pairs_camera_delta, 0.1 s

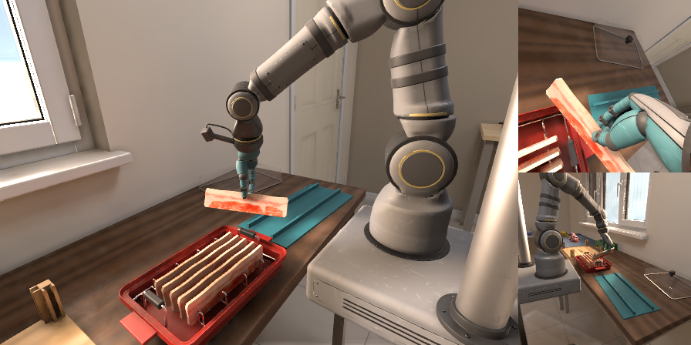R -32 50 644, -3 100 -2, 15 3 99, 1, tips 13 31 104, 18 45 105, 3 45 106. Base. Camera 410, -3 -94 -34

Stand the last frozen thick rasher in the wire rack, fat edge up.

position x=-34 y=+10 z=-30 rotation rx=+7.2 ry=-19.7 rz=-7.0 grip=-1 thumb thumb_x=+1 thumb_y=+11 thumb_z=-4 index index_x=-1 index_y=-6 index_z=-2 middle middle_x=+0 middle_y=-5 middle_z=-2 | base forward=+0 left=+0 turn_left=+0.0
